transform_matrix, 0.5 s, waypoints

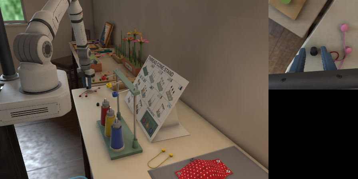R 294 411 19, 0 0 -100, 64 -77 0, 32. Base. Camera 156 -894 576, 31 86 -41, 94 -34 1
matrix: 0.765 0.644 0.002 0.294 0.644 -0.765 0.001 0.411 0.002 0.000 -1.000 0.019; gripper: 0.032
base: 0.000 0.000 0.000

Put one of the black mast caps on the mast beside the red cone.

matrix: 0.765 0.644 0.002 0.294 0.644 -0.765 0.001 0.411 0.002 0.001 -1.000 0.019; gripper: 0.008
